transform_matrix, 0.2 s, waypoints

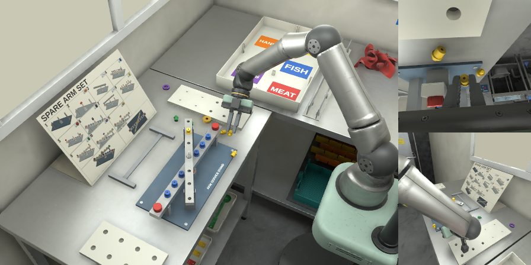R 530 -38 49, -12 73 -67, -99 -13 4, 13. Camera 168 891 1089, 32 -60 -73, -88 -48 0
matrix: 0.057 -0.991 -0.119 0.530 -0.668 -0.127 0.733 -0.038 -0.742 0.038 -0.670 0.049; gripper: 0.013

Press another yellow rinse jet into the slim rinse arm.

matrix: 0.018 -0.991 -0.136 0.532 -0.807 -0.095 0.583 -0.007 -0.591 0.099 -0.801 0.079; gripper: 0.000
